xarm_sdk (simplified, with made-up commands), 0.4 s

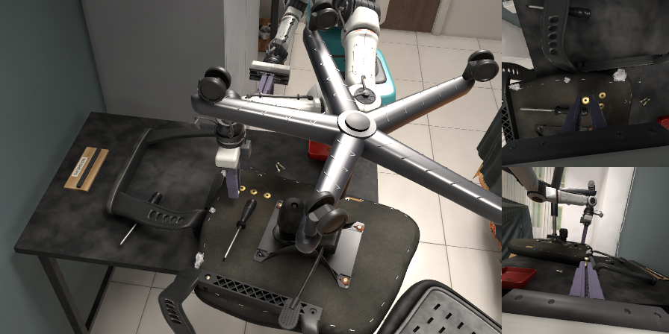R 292 187 847, 26 97 0, 97 -26 0, 4. L 378 583 870, -5 2 -100, -20 -98 -1, 17. Base. Camera 383 1456 1845, -4 -70 -72, -100 3 2
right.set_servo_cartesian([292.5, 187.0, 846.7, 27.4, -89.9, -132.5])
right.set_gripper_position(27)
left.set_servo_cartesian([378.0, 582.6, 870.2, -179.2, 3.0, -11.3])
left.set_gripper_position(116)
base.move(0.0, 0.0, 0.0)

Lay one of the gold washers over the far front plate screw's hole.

right.set_servo_cartesian([292.5, 187.0, 846.6, 35.1, -89.9, -140.2])
right.set_gripper_position(0)
left.set_servo_cartesian([368.9, 601.4, 883.4, -177.1, 5.8, 5.9])
left.set_gripper_position(84)
